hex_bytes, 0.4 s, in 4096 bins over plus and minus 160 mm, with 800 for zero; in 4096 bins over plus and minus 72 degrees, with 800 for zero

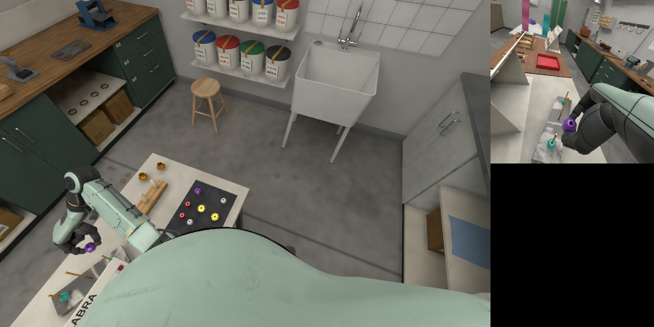R -529 766 184, 15 97 -21, -83 0 -56, 15, tips 20 33 149, 21 80 150, 8 53 80, -14 50 71. Base. Camera 953, 0 83 56, 100 0 0

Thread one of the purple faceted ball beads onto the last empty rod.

85BB0875182E80C759FF8800800800800800800800800800800800800800800800
